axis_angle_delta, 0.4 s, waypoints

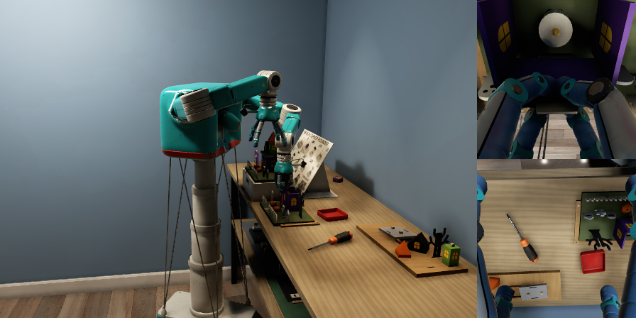R 382 -305 364, 0 1 -100, 30 95 1, 126, tips 0 -73 123, 72 0 123, 0 72 123, -72 0 123. L 382 -29 102, 1 0 -100, 96 -27 1, 4, tips 0 7 123, 8 0 123, 0 -10 123, -10 0 123. Base. Camera 780 -1768 658, -32 92 -23, 94 33 0

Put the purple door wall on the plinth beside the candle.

right position: 0.0 0.0 0.0; thumb: 0.0 0.0 0.0
left position: -0.1 0.0 -0.9; rotation: 0.01 0.17 -0.99 0.4; gripper: 0.0; thumb: 0.0 -1.0 -0.5; index: -1.4 0.3 -0.8; middle: 0.0 1.5 -0.8; ring: 1.2 0.3 -0.7
base: 0.0 0.0 0.0
